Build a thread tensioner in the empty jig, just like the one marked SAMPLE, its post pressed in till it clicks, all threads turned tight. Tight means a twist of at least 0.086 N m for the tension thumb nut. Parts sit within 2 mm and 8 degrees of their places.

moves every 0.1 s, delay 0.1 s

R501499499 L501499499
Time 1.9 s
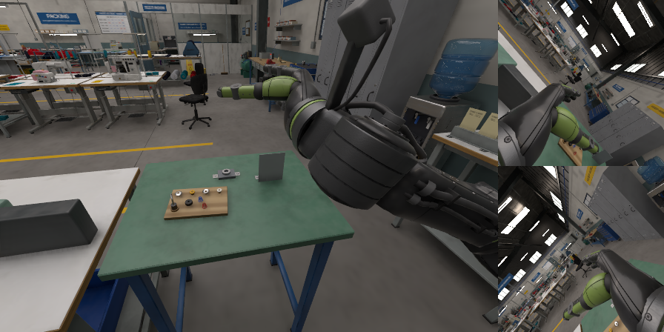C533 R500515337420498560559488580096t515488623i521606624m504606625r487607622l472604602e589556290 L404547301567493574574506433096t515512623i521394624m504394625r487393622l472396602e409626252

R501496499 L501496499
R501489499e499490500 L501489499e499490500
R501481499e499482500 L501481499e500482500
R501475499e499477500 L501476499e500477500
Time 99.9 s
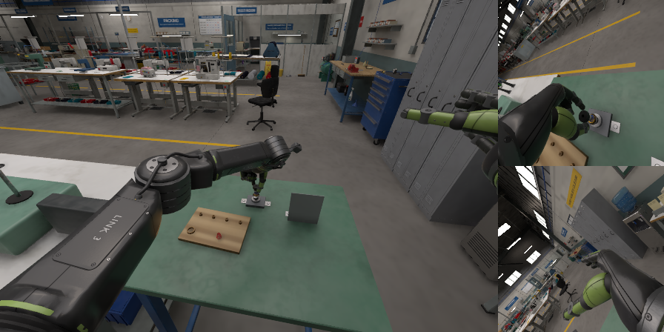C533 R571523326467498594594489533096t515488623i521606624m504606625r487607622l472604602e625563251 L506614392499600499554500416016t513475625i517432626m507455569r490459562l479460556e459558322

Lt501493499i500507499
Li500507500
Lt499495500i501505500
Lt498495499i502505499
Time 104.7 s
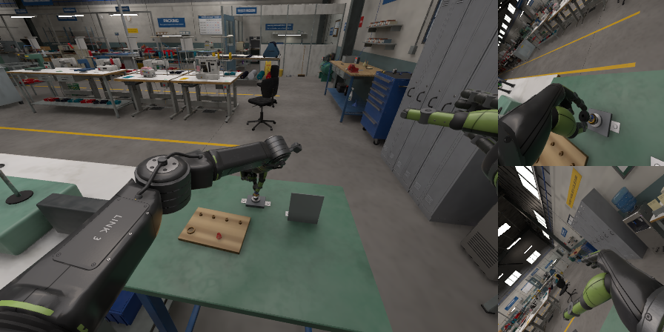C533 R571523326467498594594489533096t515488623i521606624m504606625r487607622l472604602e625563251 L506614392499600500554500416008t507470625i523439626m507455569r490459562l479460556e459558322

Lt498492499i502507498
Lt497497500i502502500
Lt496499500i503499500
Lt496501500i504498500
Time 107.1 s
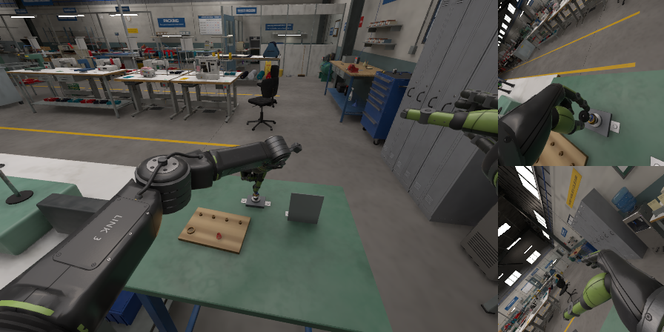C533 R571523326467498594594489533096t515488623i521606624m504606625r487607622l472604602e625563251 L506614392499600499554500416004t501467625i529442626m507455569r490459562l479460556e459558322

Lt503505500i497494500
Lt510507500i491493500
Lt514507500i487494500
Lt511503499i489498499
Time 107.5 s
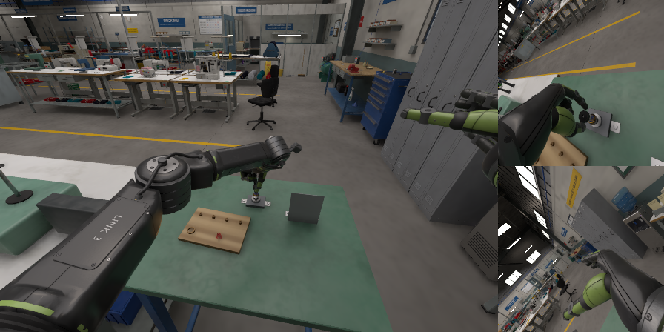C533 R571523326467498594594489533096t515488623i521606624m504606625r487607622l472604602e625563251 L506614392499600499554500416013t506472625i524434626m507455569r490459562l479460556e459558322

Lt507499499i494502499
Lt503495499i498505499
Lt501493500i500507500
Lt499494500
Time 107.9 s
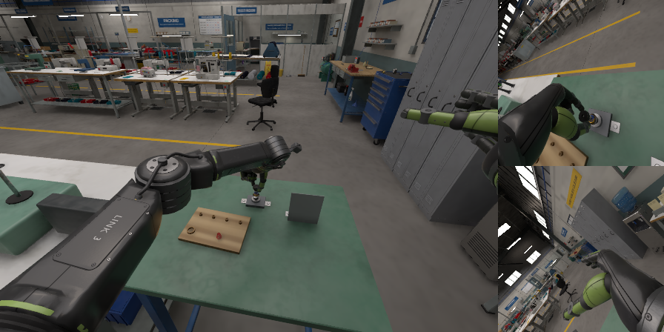C533 R571523326467498594594489533096t515488623i521606624m504606625r487607622l472604602e625563251 L506614392499600499554500416012t515473624i515436625m507455569r490459562l479460556e459558322

Li502505499
Lt498494499i503505499
Lt496494499i504505499
Lt495493499i505505499
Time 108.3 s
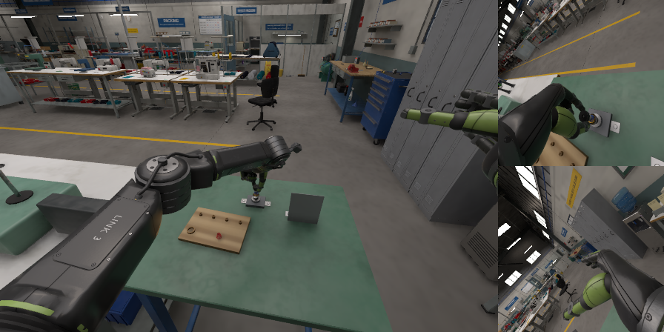C533 R571523326467498594594489533096t515488623i521606624m504606625r487607622l472604602e625563251 L506614392499600499554500416011t513472625i518437626m507455569r490459562l479460556e459558322

Lt494492499i505506499
Lt495491499i505507499
Lt496491499i503507499
Lt498491499i502507499
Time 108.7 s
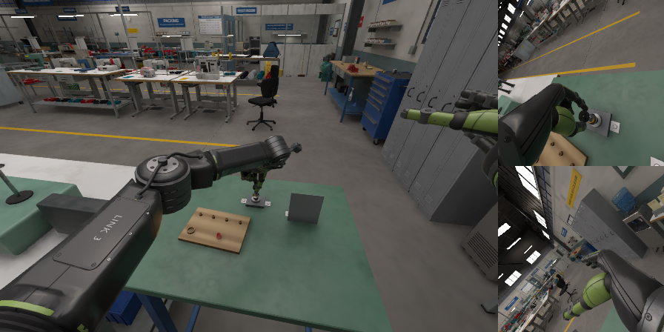C533 R571523326467498594594489533096t515488623i521606624m504606625r487607622l472604602e625563251 L506614392499600499554500416006t505469625i525440626m507455569r490459562l479460556e459558322

Lt498497500i503502500
Lt496500500i504499500
Lt497501499i504497499
Lt500504499i499495499
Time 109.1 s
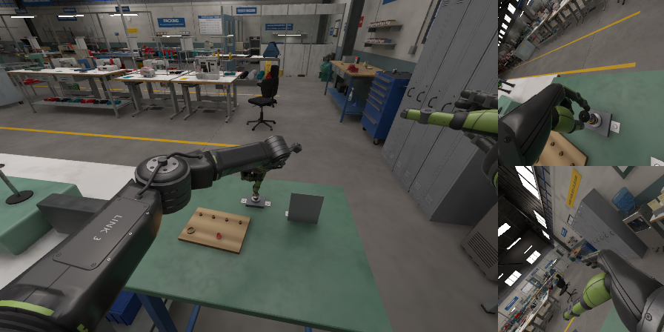C533 R571523326467498594594489533096t515488623i521606624m504606625r487607622l472604602e625563251 L506614392499600499554500416004t500467625i530442626m507455569r490459562l479460556e459558322

Lt507507500i493493500
Lt513508500i488493500
Lt514505500i488495500
Lt509500500i492500500
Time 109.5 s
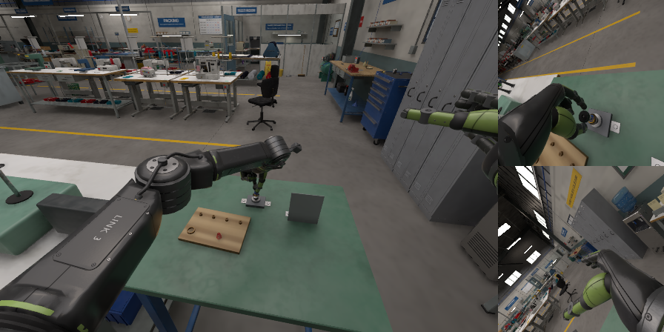C533 R571523326467498594594489533096t515488623i521606624m504606625r487607622l472604602e625563251 L506614392499600499554500416015t509474625i521434626m507455569r490459562l479460556e459558322

Lt504496500i497504500
Lt501493499i499507499
Lt499493499i500507499
Li501505499
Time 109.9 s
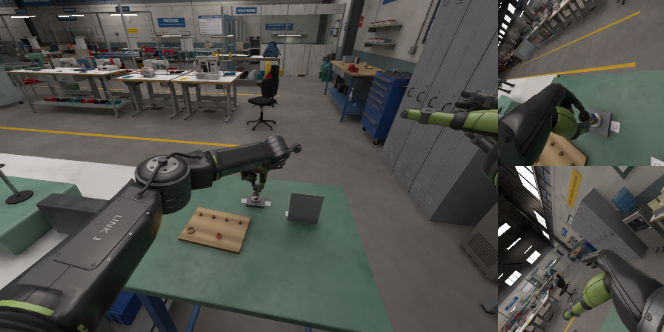C533 R571523326467498594594489533096t515488623i521606624m504606625r487607622l472604602e625563251 L506614392499600499554500416011t515472625i515437625m507455569r490459562l479460556e459558322

Lt498495499i503505499
Lt497494499i504505499
Lt495493499i505505499
Lt494492499i505506499
Lt495491499i505507499
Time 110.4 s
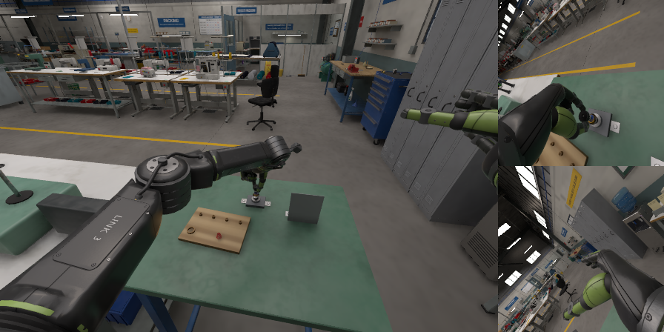C533 R571523326467498594594489533096t515488623i521606624m504606625r487607622l472604602e625563251 L506614392499600499554500416011t511472625i519437626m507455569r490459562l479460556e459558322

Lt496491499i504507499
Lt497491499i502507499
Lt497496500i502503500
Lt496499500i503500500
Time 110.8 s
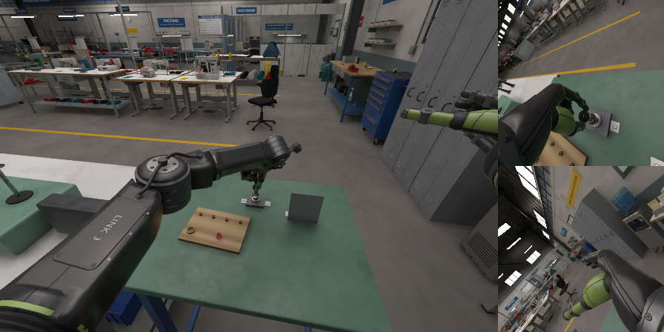C533 R571523326467498594594489533096t515488623i521606624m504606625r487607622l472604602e625563251 L506614392499600499554500416005t503468625i526441626m507455569r490459562l479460556e459558322

Lt496500500i504498500
Lt499502500i502496500
Lt505505500i496494500
Lt511507500i489493500
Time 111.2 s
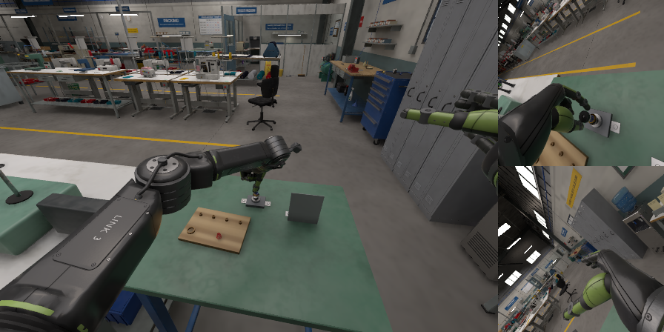C533 R571523326467498594594489533096t515488623i521606624m504606625r487607622l472604602e625563251 L506614392499600499554500416005t499468625i530440626m507455569r490459562l479460556e459558322

Lt514507500i487494500
Lt510503499i490498499
Lt506498499i495503499
Lt502494499i499506499
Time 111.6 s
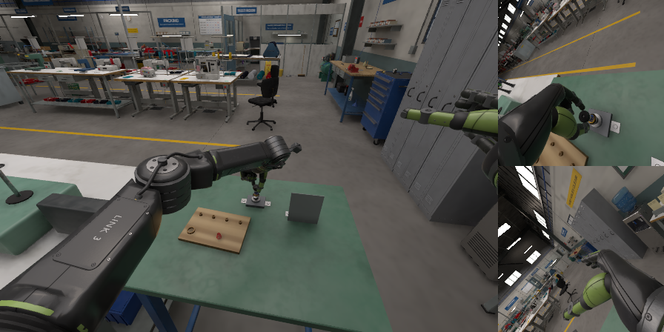C533 R571523326467498594594489533096t515488623i521606624m504606625r487607622l472604602e625563251 L506614392499600499554500416016t513474625i517433626m507455569r490459562l479460556e459558322

Lt501493500i500507500
Lt500494499i501505500
Lt499495499i502505499
Lt497495499i503505499
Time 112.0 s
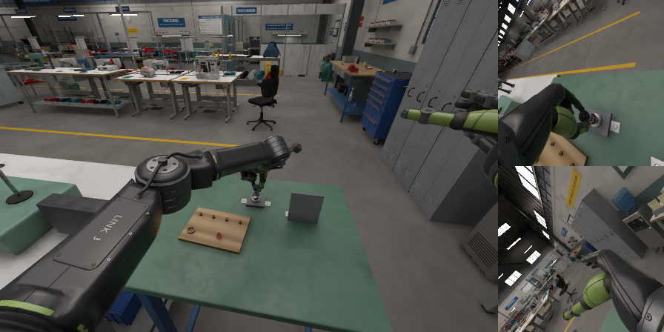C533 R571523326467498594594489533096t515488623i521606624m504606625r487607622l472604602e625563251 L506614392499600500554500416011t515472625i515437626m507455569r490459562l479460556e459558322

Lt495494499i504505499
Lt494493499i505505499
Lt495492499i506506499
Lt496491499i505507499
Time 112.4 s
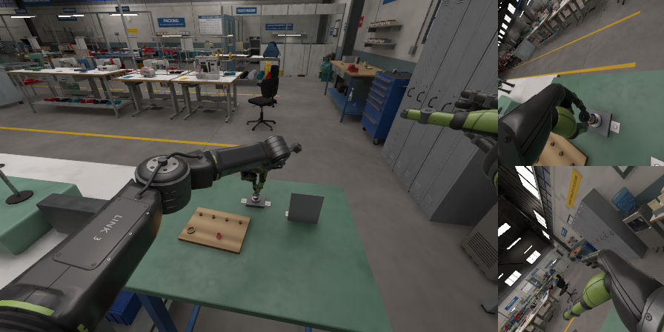C533 R571523326467498594594489533096t515488623i521606624m504606625r487607622l472604602e625563251 L506614392499600499554500416010t510471625i520438626m507455569r490459562l479460556e459558322

Lt497491499i503507499
L498500499t498491499i501507499
Lt497497500i503501500
Lt495500500i504498500
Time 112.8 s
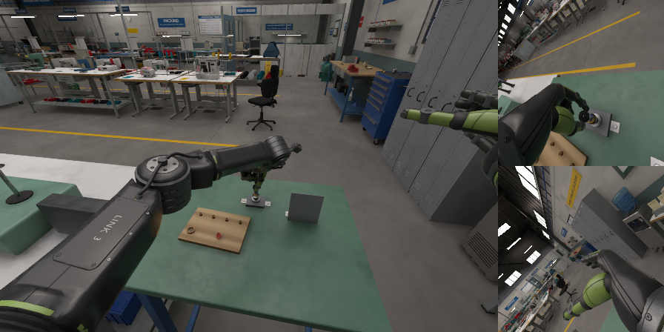C533 R571523326467498594594489533096t515488623i521606624m504606625r487607622l472604602e625563251 L506614392499600500554500416004t503467625i527442626m507455569r490459562l479460556e459558322

Lt497501500i503497500
Lt502504500i499495500
Lt509507500i492493500
Lt513507500i487493500
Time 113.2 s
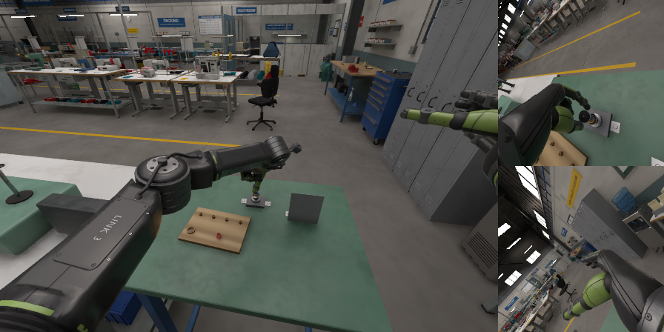C533 R571523326467498594594489533096t515488623i521606624m504606625r487607622l472604602e625563251 L506614392499600499554500416006t500468625i530439626m507455569r490459562l479460556e459558322

Lt512504499i488497499
Lt508500499i493501499
Lt504496499i498505499
Lt501494500i500507500
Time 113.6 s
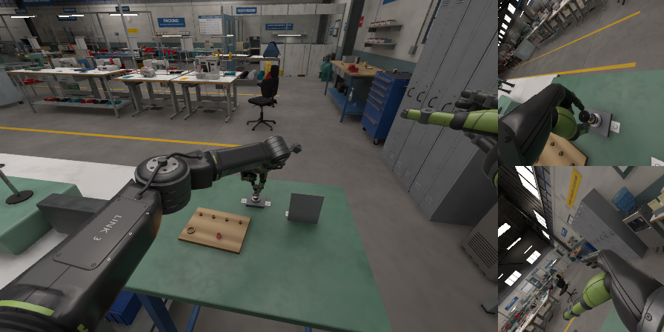C533 R571523326467498594594489533096t515488623i521606624m504606625r487607622l472604602e625563251 L506614392499600499554500416015t514474624i516434625m507455569r490459562l479460556e459558322

hold
Lt499494499i501505499
Lt498494499i503504499
Lt496494499i504505499
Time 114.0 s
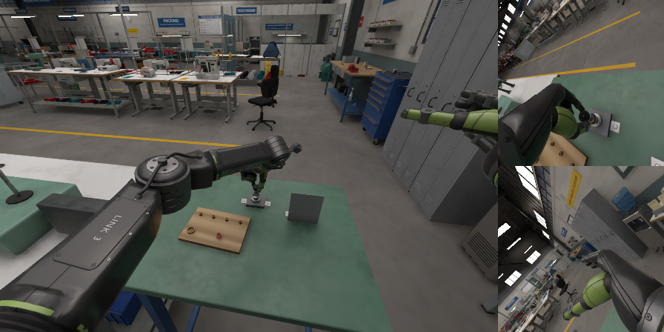C533 R571523326467498594594489533096t515488623i521606624m504606625r487607622l472604602e625563251 L506614392499600500554500416011t515472625i516437626m507455569r490459562l479460556e459558322

Lt495493499i505505499
Lt495492499i505506499
Lt495492499i505507499
Lt496491499i504507499
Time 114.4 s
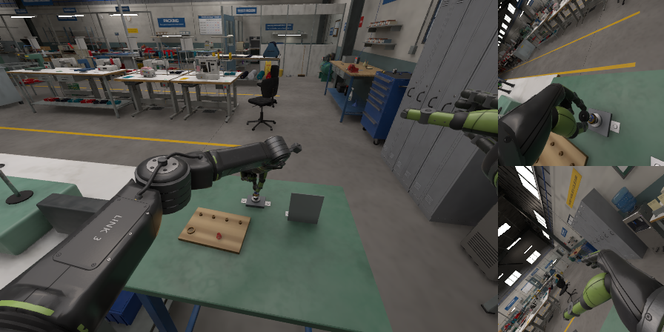C533 R571523326467498594594489533096t515488623i521606624m504606625r487607622l472604602e625563251 L506614392499600499554500416009t509470625i522438626m507455569r490459562l479460556e459558322

Li502507499
Lt497496500i502502500
Lt496499500i503499500
Lt496500500i504498500
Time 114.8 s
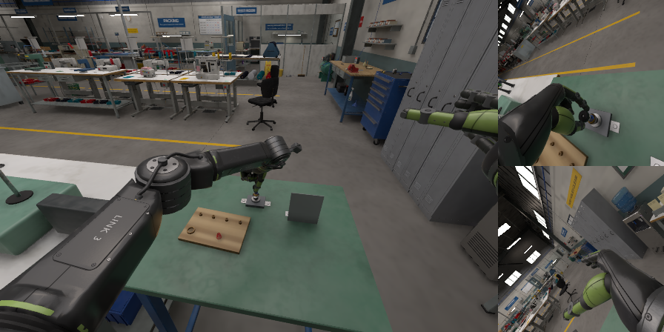C533 R571523326467498594594489533096t515488623i521606624m504606625r487607622l472604602e625563251 L506614392499600500554500416004t502467625i528442626m507455569r490459562l479460556e459558322

Lt500503499i501496499
Lt506506500i495494500
Lt512508500i488493500
Lt514506500i487495500
